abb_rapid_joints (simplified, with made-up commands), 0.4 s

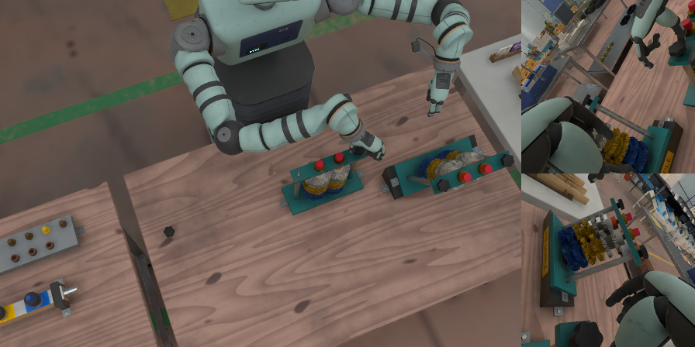R joints 97 22 -47 82 91 -99 59, 564 106 208, 0 0 -100, 71 71 0, 40, tips 7 3 103, 13 74 105, 5 36 62. L joints 63 75 -7 109 123 -115 55, 522 298 273, 0 0 -100, -91 43 0, 21, tips 13 -16 104, 13 -63 105, 6 -36 62. Torso joints 152. Base. Camera 1036 -366 1525, -37 13 -92, 37 93 -1
T_ROB_R: MoveAbsJ [97.3,21.8,-46.6,82.4,91.2,-98.8,58.8], v10, fine, tool0;
T_ROB_R: g_MoveTo 39.7;
T_ROB_R: Set_thumb [6.6,2.6,103.4];
T_ROB_R: Set_index [13.1,73.7,105.2];
T_ROB_R: Set_middle [5.4,36.2,62.1];
T_ROB_L: MoveAbsJ [63.4,75.1,-7.0,108.5,122.7,-114.9,55.1], v10, fine, tool0;
T_ROB_L: g_MoveTo 21.2;
T_ROB_L: Set_thumb [12.6,-15.8,104.5];
T_ROB_L: Set_index [13.0,-62.8,105.2];
T_ROB_L: Set_middle [5.7,-36.5,62.1];
Set_torso [151.6];
Set_base [0.0,0.0,0.0];

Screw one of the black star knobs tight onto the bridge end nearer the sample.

T_ROB_R: MoveAbsJ [99.2,18.1,-47.5,78.1,89.8,-97.7,58.5], v80, fine, tool0;
T_ROB_R: g_MoveTo 40.0;
T_ROB_R: Set_thumb [13.7,3.0,104.4];
T_ROB_R: Set_index [13.1,73.9,105.1];
T_ROB_R: Set_middle [5.4,36.0,61.4];
T_ROB_L: MoveAbsJ [63.5,74.8,-7.2,108.2,122.5,-114.9,54.9], v10, fine, tool0;
T_ROB_L: g_MoveTo 21.8;
T_ROB_L: Set_thumb [12.5,-15.9,104.5];
T_ROB_L: Set_index [13.7,-63.5,105.6];
T_ROB_L: Set_middle [5.6,-36.5,62.2];
Set_base [-0.1,0.1,0.0];
